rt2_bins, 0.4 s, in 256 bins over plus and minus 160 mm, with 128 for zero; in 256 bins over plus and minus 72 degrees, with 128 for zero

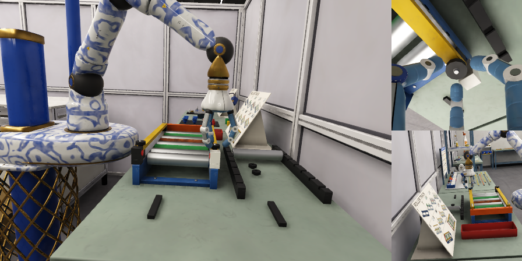R 521 -169 127, 1 0 -100, 38 -92 0, 40, tips 0 -28 146, 24 14 147, -24 14 147. Base. Camera 486 -837 286, -3 98 -19, 100 4 4

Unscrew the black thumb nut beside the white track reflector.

0 128 128 128 129 128 37 183 128 128 128 128 128 128 128 128 128 128 128 128
